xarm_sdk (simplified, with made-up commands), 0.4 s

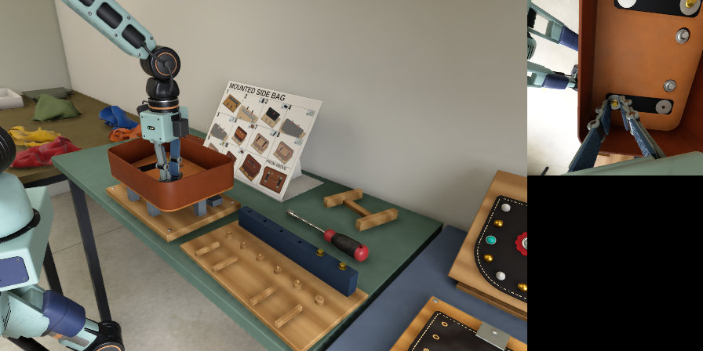R 372 53 105, -1 -1 -100, 72 69 -1, 20. Base. Camera 276 -727 477, 36 84 -41, 92 -39 2
arm.set_servo_cartesian([372.3, 52.6, 105.0, -179.2, 0.0, 133.7])
arm.set_gripper_position(123)
base.move(0.0, 0.0, 0.0)

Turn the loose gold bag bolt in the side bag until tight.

arm.set_servo_cartesian([372.4, 52.5, 105.0, -179.2, 0.0, 133.7])
arm.set_gripper_position(49)
base.move(0.0, -0.2, 0.0)
